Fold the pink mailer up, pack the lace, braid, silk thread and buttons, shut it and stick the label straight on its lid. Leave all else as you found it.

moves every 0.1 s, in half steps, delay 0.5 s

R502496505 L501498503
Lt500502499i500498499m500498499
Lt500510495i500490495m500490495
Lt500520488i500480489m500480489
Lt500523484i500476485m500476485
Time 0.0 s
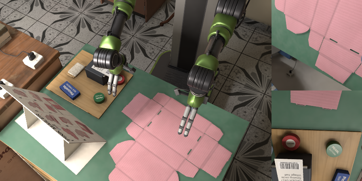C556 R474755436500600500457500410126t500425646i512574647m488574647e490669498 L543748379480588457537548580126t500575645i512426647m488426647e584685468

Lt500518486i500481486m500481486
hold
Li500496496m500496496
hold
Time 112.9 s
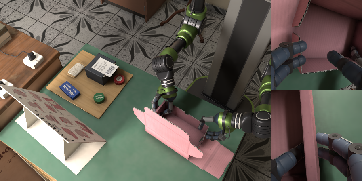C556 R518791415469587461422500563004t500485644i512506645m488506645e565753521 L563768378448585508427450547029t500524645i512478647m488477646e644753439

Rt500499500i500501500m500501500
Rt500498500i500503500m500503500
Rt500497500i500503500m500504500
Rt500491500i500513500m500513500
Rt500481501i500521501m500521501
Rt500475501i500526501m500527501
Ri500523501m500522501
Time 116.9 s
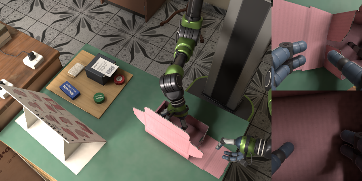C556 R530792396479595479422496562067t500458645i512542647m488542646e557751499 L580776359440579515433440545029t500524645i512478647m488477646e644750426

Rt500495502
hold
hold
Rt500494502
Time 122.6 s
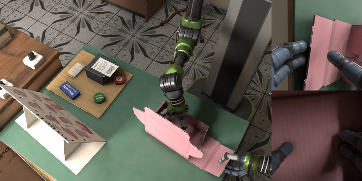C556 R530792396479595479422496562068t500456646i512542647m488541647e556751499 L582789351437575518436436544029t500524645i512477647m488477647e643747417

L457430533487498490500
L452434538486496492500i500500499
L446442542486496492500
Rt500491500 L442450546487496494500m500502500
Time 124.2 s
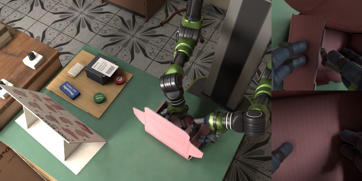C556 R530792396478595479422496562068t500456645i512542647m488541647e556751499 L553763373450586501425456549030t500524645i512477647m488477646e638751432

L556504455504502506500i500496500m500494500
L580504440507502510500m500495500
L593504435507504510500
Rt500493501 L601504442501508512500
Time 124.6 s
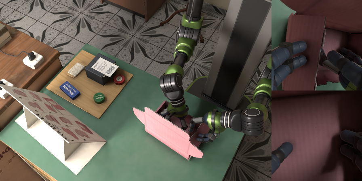C556 R530792396478595479422496562068t500456645i512542647m488542647e556751499 L552763374450586501425456549029t500524645i512477647m488478646e638751432

Rm500506502 L605506453497512512500
L609506462493514510500m500501500
L610510464491514509500
L602524465492514507500
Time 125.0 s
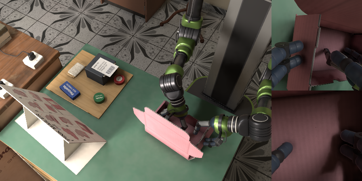C556 R530792396479595479422496562068t500456645i512542647m488542646e556751499 L559763369447585502427453549039t500529645i512473647m488472646e640751431

L589544463495510506500m500501500
L561570473497508503500
L534586483
Rm500505501 L514572493
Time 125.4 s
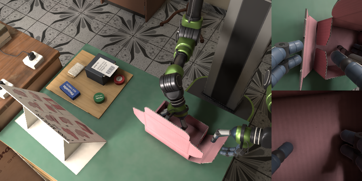C556 R530792396479595479422496562068t500457645i512542647m488542647e556751499 L575763361442581505433449553040t500529645i512472647m488471646e643751428

hold
L501518498
hold
L498502499
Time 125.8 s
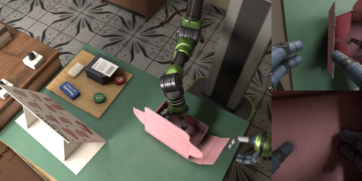C556 R530792396478595479422496562068t500457646i512542647m488542647e556751499 L590769355439579506438448559039t500529645i512472647m488472646e646750425

hold
L488504508500500504500
L470510522501500512500
L453512536502498521500
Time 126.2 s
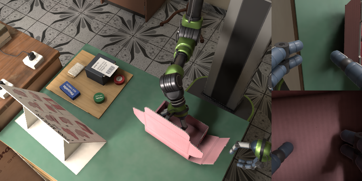C556 R530792396479595479422496562068t500457646i512542647m488542647e556751499 L592778354439579506439448560039t500529645i512472647m488472646e647750425

L441508544500498524500
Rt500491500 L437500546497498525500
L437490546496498523500
Rm500505500 L437488546495496522500
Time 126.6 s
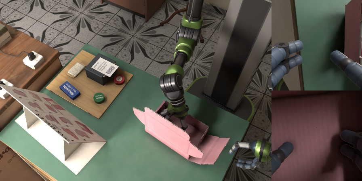C556 R530792396479595479422496562068t500457646i512542647m488542647e556751499 L592778355438578506439447560039t500529645i512472647m488472646e647750425

L437488548493496521500t500501500
L434490549492496518500
Rm500505501 L436496550492496514500
L436502550492496507500t500501501
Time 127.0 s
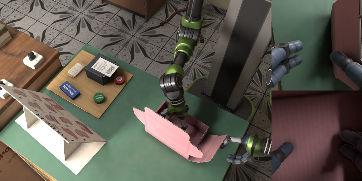C556 R530792396479595479422496562068t500457645i512542647m488542647e556751499 L583779361429570505446440559039t500529645i512472647m488472646e646752431

L439508547490496498500
Rt500492501m500505502 L445516543487494485500
L458522536481490474500
L470528528478488466500t500504501
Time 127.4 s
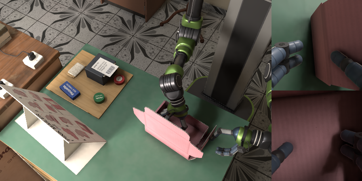C556 R530792396479595479421497562068t500457645i512542647m488542646e556751499 L572777369422562501451437561039t500529645i512472647m488472646e647753439

L481526518473486462500
L489522510472486461500
L494520508472486461500
L498520505472486461500
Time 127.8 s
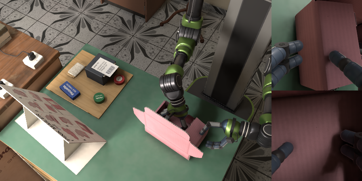C556 R530792396479595479421496562068t500457645i512542647m488543646e556751499 L563777376423563496449442563038t500527645i512472647m488472646e648753446

L498522504472486461500
L501526503473486462500t500499499
L502534501474486464500t500498499
L502532501479490473500
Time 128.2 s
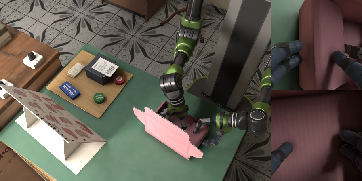C556 R530792396479595479422496562068t500457646i512542647m488542646e556751499 L561781379438576481434463565042t500531646i512472647m488472646e651753451

L501522498488494483500
Lt500497500
hold
hold
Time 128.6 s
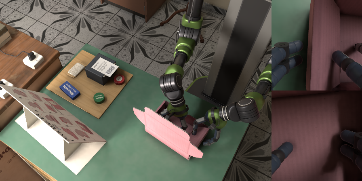C556 R530792396479595479422496562068t500457646i512542647m488542646e556751499 L561785380457583464424488564042t500531646i512472647m488472646e653753453

hold
hold
R499502497500500500500 Lt500498500
hold
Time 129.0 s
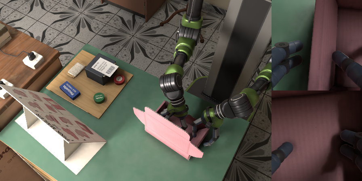C556 R530792396479595479422496562068t500456646i512542647m488542646e556751499 L561788380466584457421499561041t500530645i512472647m488472646e654753453

Rt500493500 Lt500497500
Rt500498500m500505501
R499502502t500501500
Rt500503500 Lt500498500
Rt500504499m500502500
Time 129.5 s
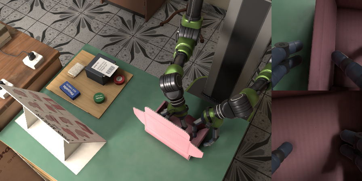C556 R530792396479595479422496562071t500454646i512542647m488542647e556751499 L561788379466584457421500561040t500529645i512472647m488472646e654753453

R502498501500500500500t500505499
Rt500504500m500501500
hold
Rm500498499
Rt500495500i500506500m500503499 L501502503i500505500m500505500
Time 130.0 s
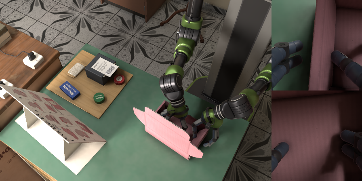C556 R530791396479595479422496562075t500451646i512542647m488544648e556751499 L561788379466584457421500561040t500529646i512472647m488472646e654753453

R501500503 L500506500
L500510500501500498500i500505500
R499500502 L501512498i500505500m500504500
L501512498i500502500m500505500
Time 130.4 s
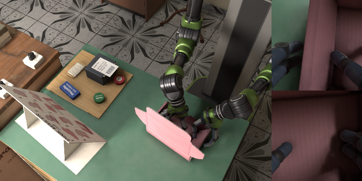C556 R530791396478595479422496562071t500456646i512542647m488545647e556751498 L561788379466584457421500561039t500528646i512472647m488472646e654753453

L501510498501500498500m500499500
L500504500t500488496i500508497m500507498
Lt500477492i500517494m500515495
L502498501t500472488i500522492m500521492
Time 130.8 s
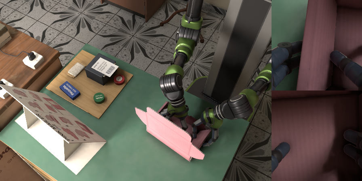C556 R530791396479595479422496562078t500452646i512547647m488547647e556751499 L561789379467584457421500561035t500528646i512476647m488476646e654753453

L502496501t500479491
R501492503 Lt500478491i500521492m500520492
R502470505502500501500 L502496501
R501442507 L502496501i500518493m500517494
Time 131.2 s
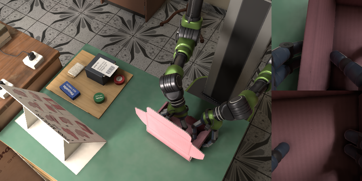C556 R530791396479595479422496562079t500451646i512547647m488548646e556751499 L561791378467585458421500561030t500526645i512479646m488478646e653753453

R499408506 Lt500490497i500510497m500509498
R504392502501502498500 Lt500492498i500509497m500508498
R516402490498512490500 Lt500491497i500510497m500509497
R530426476496522480500 Lt500489496m500510497
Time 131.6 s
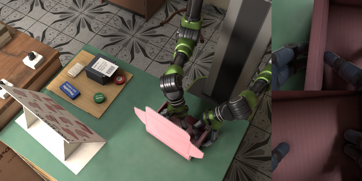C556 R530791396479595479422496562079t500451646i512547647m488548646e556751499 L561790378468585458421500561012t500515642i512486644m488486644e653753453

R542458466494530473500
R546480461493534471500 Li500511495
R547494460493536471500
R549500460492536470500 Lt500487495i500512495m500511495
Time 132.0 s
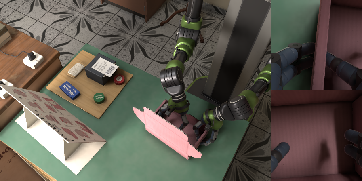C556 R530780396478595480422496562079t500451646i512547647m488548646e556750497 L562790378468585458421500561004t500512642i512491644m488490644e653753453

R549500460492536470500
R548504462491536472500
R544520465492532474500
R537536471493528477500
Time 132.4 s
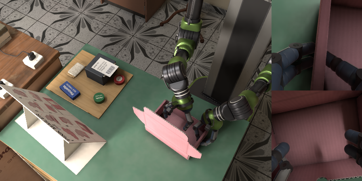C556 R535770392487597480431506572079t500451646i512547647m488548646e555749492 L562790378468585458421500561004t500512643i512491645m488491645e653753453

R524532480494518484500
hold
hold
R501502503
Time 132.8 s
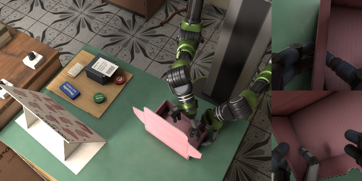C556 R543771385499597477449519584079t500451646i512548647m488548646e556749491 L562790378468585458421500561004t500512643i512491645m488491645e653753453

hold
hold
hold
hold
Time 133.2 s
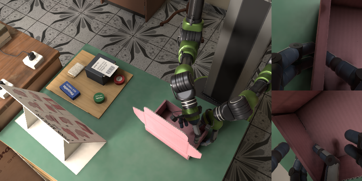C556 R548775381506596474462526589079t500451646i512548647m488548646e557749492 L562790378468585458421500561004t500512643i512491645m488491645e653753453

L503496503
hold
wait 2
R501500503500502500500
R498510504500504500500
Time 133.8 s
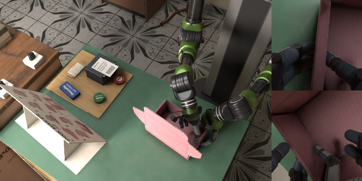C556 R548776381506596474462527589079t500451646i512548647m488548646e557749492 L562790378468585458421500561004t500512643i512491645m488491645e653753453

R498522505500506500500
R496528505
R496526505
R496522505
R498528505
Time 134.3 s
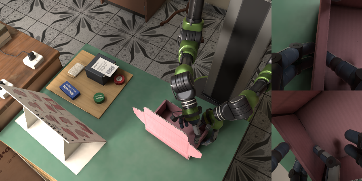C556 R548776381506596474462527589079t500451646i512548647m488548646e557749492 L562790378468585458421500561004t500512643i512491645m488491645e653753453

R496532505 Lt500485493i500515493m500514494
R496534505t500503501 Lt500482492i500517492m500516493
R496534505 Lt500480490i500519491m500518492
Rt500506501
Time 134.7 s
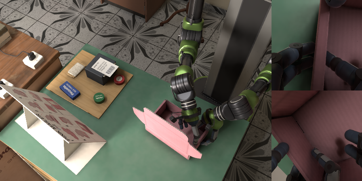C556 R548779381506596473465527590080t500450645i512548647m488548646e557750494 L562790378468585458421500561004t500512643i512491645m488491645e653753453

Rt500508502 Lt500479489i500520490m500518491
Rt500510502
Rt500511502
Rt500512502
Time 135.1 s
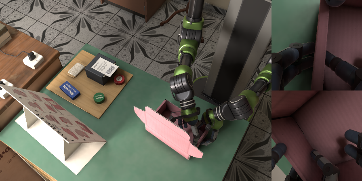C556 R547780382506595470464530588084t500447645i512548647m488548646e558750495 L562790378468585458421500561004t500512643i512491645m488491645e653753453

Rt500512502
Rt500513502
R497532501t500513502 Lt500484493i500515493m500514494
R497542503t500514502 Lt500489496i500511495m500510496
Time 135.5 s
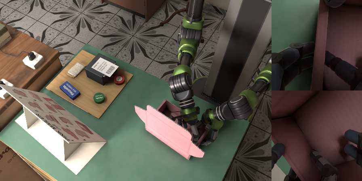C556 R547780382507595468464532588085t500445644i512548647m488548646e558751496 L562790378468585458421500561003t500512643i512492645m488491645e653753453

R496552505 Lt500491497i500509496m500508497
R493562506t500514502 Lt500493498i500508497m500506497
R493564506t500515502 Lt500494498i500507497
R492562503t500517502 Lt500495498i500506497m500505497
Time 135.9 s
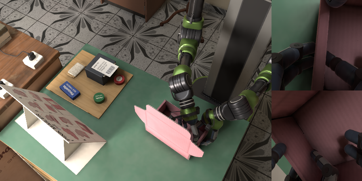C556 R547780382507594468464532588083t500447645i512548647m488548646e558751496 L562790378468585458421500561003t500512643i512492645m488491645e653753453

Lt500496499m500504498
Rt500522502 Lt500497499
Rt500525501 Lt500498499i500507497
Rt500526501 Li500506497m500504498
